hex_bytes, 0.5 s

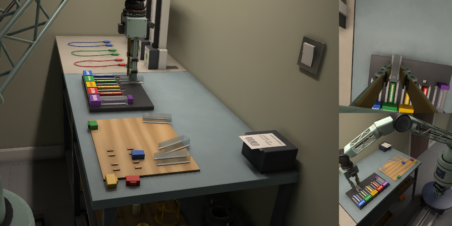R -113 513 1500, 1 100 0, 29 0 -96, 30. Base. Camera 1438, 4 41 91, 100 -9 0

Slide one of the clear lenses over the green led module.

7787F7844800800800DAC800800800
